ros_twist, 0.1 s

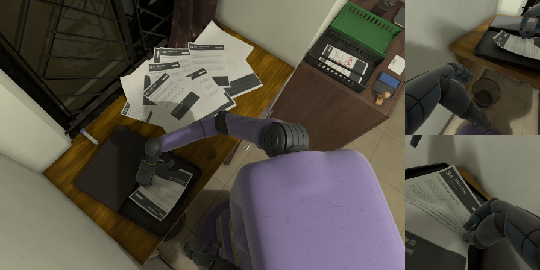R 496 -287 30, 0 0 -100, 62 78 0, 0, tips 16 26 106, 26 40 107, 7 40 107. L 309 -20 21, -15 -57 -81, -96 -10 25, 83, tips 17 11 104, 26 -92 107, 7 -92 107. Camera 364 -20 1124, -10 -39 -92, -99 13 6

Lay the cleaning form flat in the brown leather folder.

right_twist: {linear: {x: 0.000, y: 0.000, z: 0.000}, angular: {x: 0.00, y: 0.00, z: 0.00}}
right_gripper: {position: 0.008}
right_thumb: {thumb_x: 0.000, thumb_y: -0.065, thumb_z: 0.005}
right_index: {index_x: 0.000, index_y: 0.081, index_z: 0.005}
right_middle: {middle_x: 0.000, middle_y: 0.086, middle_z: 0.005}
left_twist: {linear: {x: 0.000, y: 0.000, z: 0.000}, angular: {x: 0.00, y: 0.00, z: 0.00}}
left_gripper: {position: 0.083}
left_thumb: {thumb_x: 0.000, thumb_y: 0.000, thumb_z: 0.000}
left_index: {index_x: 0.000, index_y: 0.000, index_z: 0.000}
left_middle: {middle_x: 0.000, middle_y: 0.000, middle_z: 0.000}
